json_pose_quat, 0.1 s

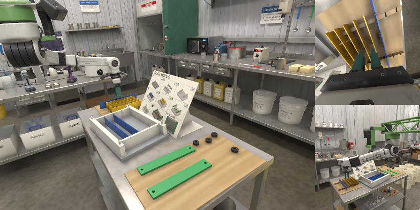R 768 310 106, 0 0 -100, 20 98 0, 21. Base. Camera 385 -888 526, 46 79 -39, 85 -53 -7
{"arm": {"position": [0.768, 0.310, 0.106], "rotation": [0.001, -0.102, -0.995, 0.002], "gripper": 0.021}, "base": [0.000, 0.000, 0.000]}

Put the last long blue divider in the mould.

{"arm": {"position": [0.781, 0.350, 0.103], "rotation": [-0.001, -0.033, -0.999, -0.002]}}
